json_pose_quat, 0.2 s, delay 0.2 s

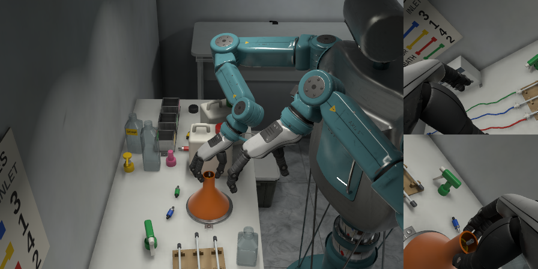R 469 -126 928, 6 1 -100, 100 -4 6, 32, tips 15 22 125, 21 70 126, 4 69 125. L 462 171 1175, 0 0 -100, -100 0 0, 96, tips 15 12 123, 21 -106 124, 4 -106 125. Base. Camera 776 783 1790, -24 -77 -60, -95 31 -1
{"right": {"position": [0.469, -0.126, 0.928], "rotation": [0.018, 0.720, 0.693, 0.023], "gripper": 0.032, "thumb": [0.015, 0.022, 0.125], "index": [0.021, 0.070, 0.126], "middle": [0.004, 0.069, 0.125]}, "left": {"position": [0.462, 0.171, 1.175], "rotation": [0.000, 0.708, -0.707, 0.000], "gripper": 0.096, "thumb": [0.015, 0.012, 0.123], "index": [0.021, -0.106, 0.124], "middle": [0.004, -0.106, 0.125]}, "base": [0.000, 0.000, 0.000]}

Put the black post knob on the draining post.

{"right": {"position": [0.465, -0.143, 1.002], "rotation": [0.018, 0.778, 0.628, 0.023], "gripper": 0.058, "thumb": [0.015, 0.009, 0.125], "index": [0.021, 0.083, 0.126], "middle": [0.004, 0.083, 0.125]}, "left": {"position": [0.461, 0.171, 1.175]}}
